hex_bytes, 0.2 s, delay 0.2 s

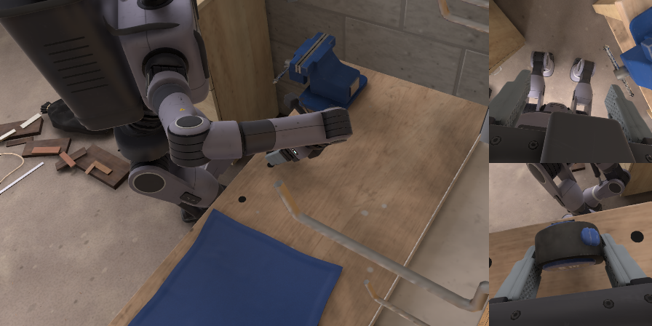R -41 921 833, -56 71 42, 60 -1 80, 71. L 7 769 1268, 0 100 0, 16 0 -99, 94. Camera 974, -11 75 65, 99 14 0

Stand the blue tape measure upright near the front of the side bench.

78D8018757F78147F858E800801800800800800000
